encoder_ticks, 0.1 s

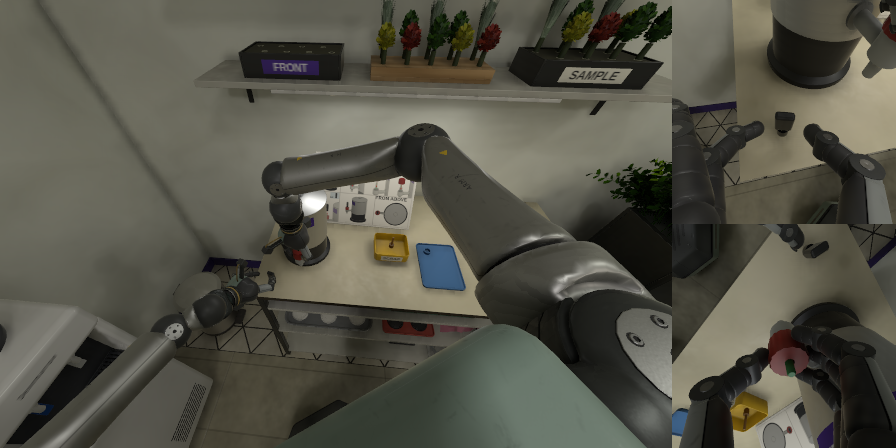R joints 89 21 -106 87 -74 -9 137, 582 -114 168, 15 -7 -99, 94 33 11, 33, tips 0 -22 144, 23 16 145, 0 28 148, -23 17 145. L joints 29 34 -60 94 -19 -25 139, 596 15 84, 57 -55 -61, -69 -72 1, 39, tips 0 29 145, 23 -96 135, 0 -28 146, -23 -103 129. Torso joints 851. Base. Head -25 47. Camera 128 -33 777, 62 -28 -73, -42 -91 0
3066,2284,845,3035,1201,1944,3607,33,0,-22,144,23,16,145,0,28,148,-23,17,145,2383,2433,1369,3120,1835,1758,3633,39,0,29,145,23,-96,135,0,-28,146,-23,-103,129,851,0,0,2048,1769,2581

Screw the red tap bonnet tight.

3067,2285,844,3037,1204,1940,3601,18,0,-19,144,23,16,145,0,25,147,-23,16,144,2383,2432,1369,3119,1834,1759,3633,39,0,29,145,23,-100,132,0,-28,146,-23,-103,129,851,0,0,2048,1769,2581
